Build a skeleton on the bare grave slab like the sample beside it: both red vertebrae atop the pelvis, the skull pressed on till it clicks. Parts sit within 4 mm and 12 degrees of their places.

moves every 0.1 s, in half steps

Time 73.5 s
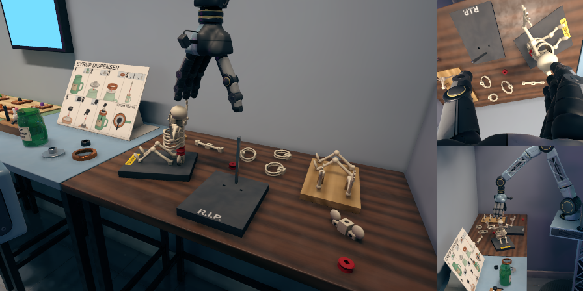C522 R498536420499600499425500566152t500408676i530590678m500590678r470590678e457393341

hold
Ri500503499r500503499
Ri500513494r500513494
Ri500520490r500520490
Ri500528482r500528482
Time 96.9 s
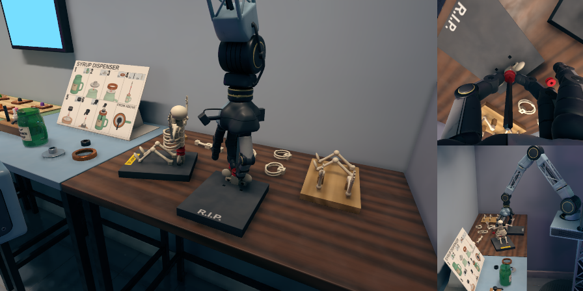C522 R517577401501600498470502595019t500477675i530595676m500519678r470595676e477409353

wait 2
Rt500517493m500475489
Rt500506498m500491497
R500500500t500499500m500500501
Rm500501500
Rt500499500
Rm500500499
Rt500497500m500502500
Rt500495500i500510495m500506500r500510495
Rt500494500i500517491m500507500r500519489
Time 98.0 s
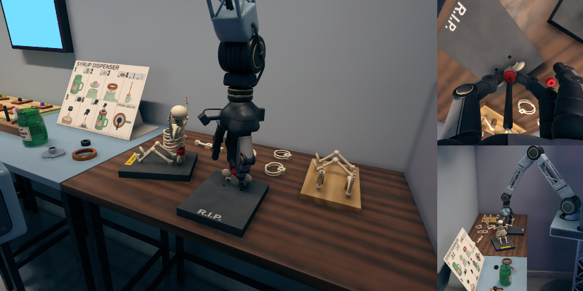C522 R517577401501600498470502595027t500473676i530596676m500523678r470597675e477409353

Rt500497500i500519489m500505500r500520488
R500498500t500499500i500516489m500502500r500519487
R500488500t500501500i500512491r500511492
R503474501i500510491r500508493
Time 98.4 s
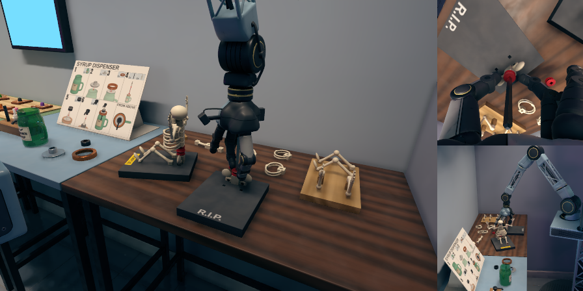C522 R517576401501600498470502595035t500469676i530617663m500528678r470620661e477409353

R519462505i500507494r500505496
R536456514501498502500
R541468529i500503498
R535484546500496500500
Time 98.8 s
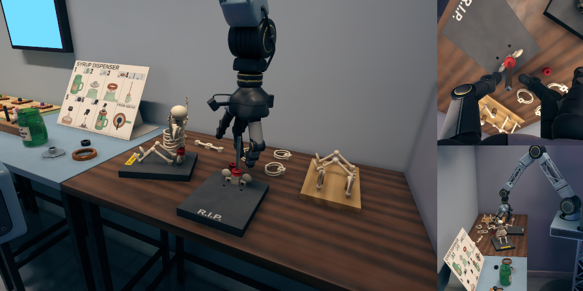C522 R522568403501600499469501595034t500470676i530624657m500528678r470625657e477407350

R511506571500494500500
R486522591501494502500
R469532596503494501500
R462534590502494499500
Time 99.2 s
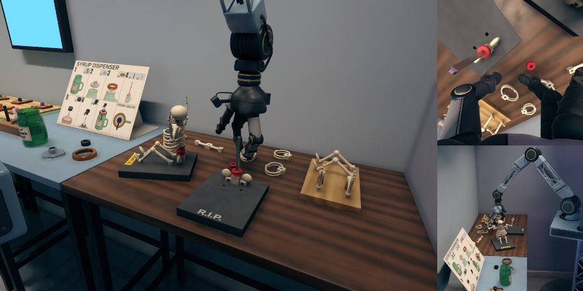C522 R522571421500600499465501594034t500470676i530625657m500528678r470625657e479414359

R466534573502494499500
R476532554
R488528528
R495520510
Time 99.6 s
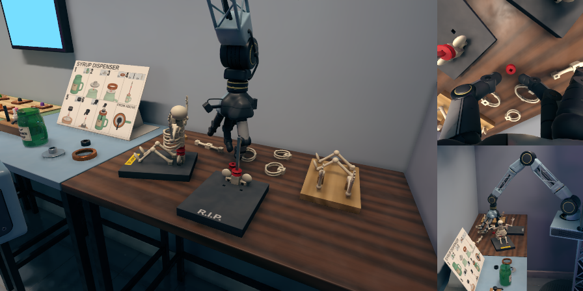C522 R517578433500600499462501593034t500470676i530625657m500528678r470625657e479420369

R498510501
hold
hold
R500500500
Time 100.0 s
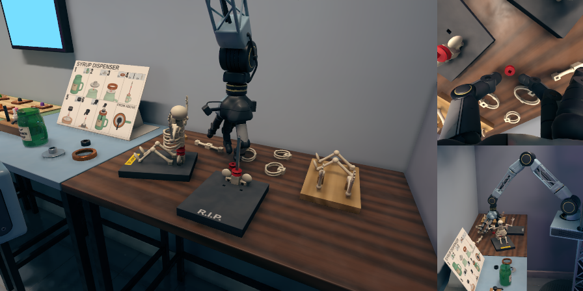C522 R517580433500600500462500593034t500470676i530625657m500528678r470625657e479421369

hold
hold
R502516499500508500500t500497500m500502500
R503530501500514500500
R503538501500512500500m500502500
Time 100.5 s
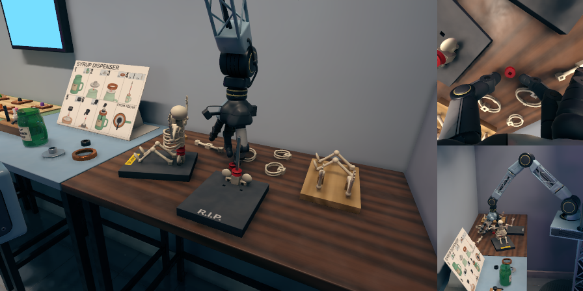C522 R517584434500600500468500595038t500468676i530625657m500529678r470625657e480423371

R501532502500508500500
R500524500
R500516500
R500508500
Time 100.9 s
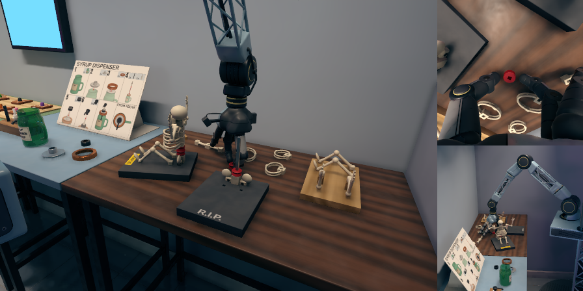C522 R517589434500600500470500596039t500467676i530625657m500530678r470625657e481426374

hold
hold
Rt500503500m500497500
Rt500505500m500495500
hold
